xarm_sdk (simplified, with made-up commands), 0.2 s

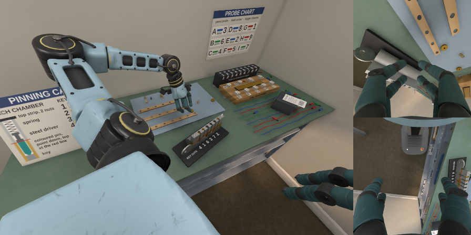R 281 -43 365, 0 0 -100, 0 100 0, 112, tips 19 -66 131, 19 66 131, -19 66 131, -19 -66 131. L 369 440 155, 26 -24 -94, 66 75 0, 22, tips 18 19 131, 19 -19 131, -19 -19 131, -19 19 131. Base. Head 59 47. Camera 93 70 578, 35 58 -73, 86 -51 0
right.set_servo_cartesian([281.5, -42.9, 365.2, -180.0, -0.1, 180.0])
right.set_gripper_position(850)
right.move_thumb(18.6, -65.8, 131.2)
right.move_index(18.6, 65.7, 131.2)
right.move_middle(-18.6, 65.7, 131.2)
right.move_ring(-18.6, -65.7, 131.2)
left.set_servo_cartesian([369.2, 439.9, 155.4, -179.8, 20.6, 138.5])
left.set_gripper_position(169)
left.move_thumb(18.2, 19.2, 130.8)
left.move_index(18.6, -19.1, 130.9)
left.move_middle(-18.6, -18.7, 131.1)
left.move_ring(-18.6, 18.6, 130.9)
base.move(0.0, 0.0, 0.0)
head.move(59.2, 47.0)

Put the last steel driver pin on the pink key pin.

right.set_servo_cartesian([281.5, -42.7, 365.2, -179.9, -0.1, 180.0])
left.set_servo_cartesian([357.8, 511.9, 145.4, -180.2, 20.0, 146.4])
left.set_gripper_position(171)
left.move_thumb(18.1, 19.9, 130.8)
left.move_index(18.6, -19.0, 131.2)
left.move_middle(-18.6, -18.9, 131.2)
left.move_ring(-18.6, 18.3, 130.7)
base.move(0.2, -0.1, 0.0)
